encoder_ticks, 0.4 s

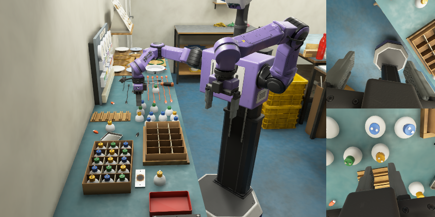R joints 118 89 60 123 -57 -107 -72, 399 -378 114, 0 0 -100, 66 75 0, 29. L joints 156 15 17 81 8 -96 43, 536 243 338, 0 0 -100, 0 -100 0, 94. Torso joints 736. Base. Camera 1312 730 778, -63 -64 -44, -71 70 1
3394,3065,2730,3442,1404,828,1233,29,3827,2219,2240,2972,2144,959,2536,94,736,0,0,2048

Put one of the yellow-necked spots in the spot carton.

3350,3055,2685,3433,1312,934,1187,40,3827,2219,2240,2972,2145,959,2536,94,736,0,0,2048
